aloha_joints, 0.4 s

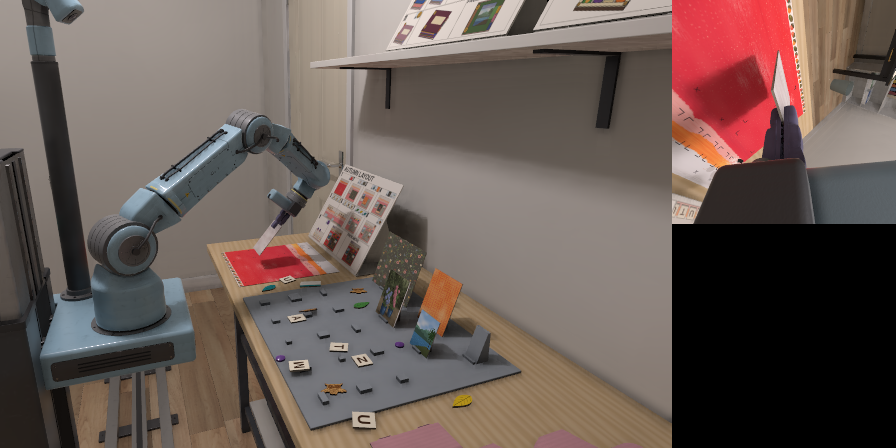R joints -23 52 12 74 -24 108 85, 482 304 126, -65 -1 -76, -76 0 65, 1. Torso joints 500. Base. Camera 114 -1075 541, 37 89 -28, 93 -38 0
[-0.395, 0.912, 0.212, 1.300, -0.419, 1.892, 1.477, 0.01, 0.500, 0.000, 0.000, 0.000]

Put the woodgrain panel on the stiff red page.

[-0.427, 0.983, 0.213, 1.197, -0.429, 1.933, 1.480, 0.00, 0.500, 0.000, 0.000, 0.000]
